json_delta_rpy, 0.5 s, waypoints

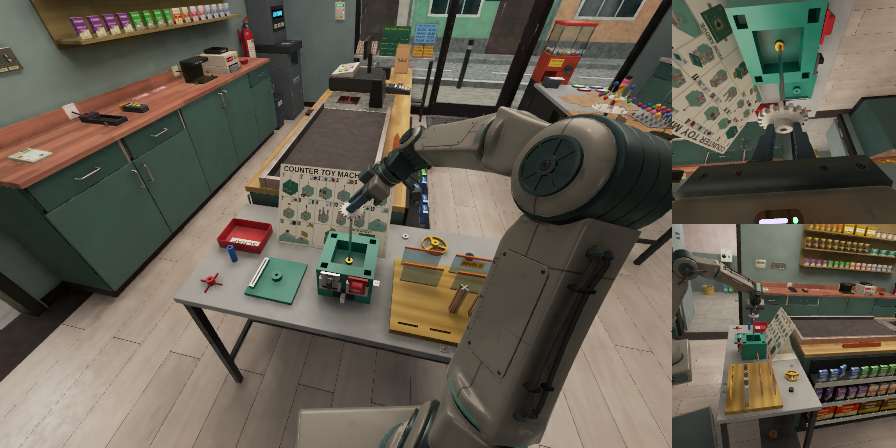R 580 90 296, 14 60 -79, -97 23 0, 25. Base. Head -1 41. Camera 7 148 734, 75 -2 -66, -3 -100 0

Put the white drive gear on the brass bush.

{"arm": {"position": {"x": -0.6, "y": 1.6, "z": -6.8}, "rotation": {"roll": 0.1, "pitch": 0.0, "yaw": 0.5}, "grip": 0.00}, "head": {"pan": -0.1, "tilt": 0.0}}
